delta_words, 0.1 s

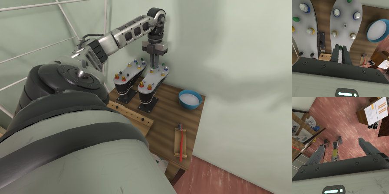R 431 264 -131, 0 100 0, 53 0 -85, 110. L 42 311 555, 0 100 -1, 83 -1 -55, 11. Base. Head 58 44. Camera 526, 0 70 72, 100 0 0

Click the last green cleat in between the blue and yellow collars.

R right 0 L right 27 down 2 away 36 tipaway 1 ccw 1 close 11 B500500500
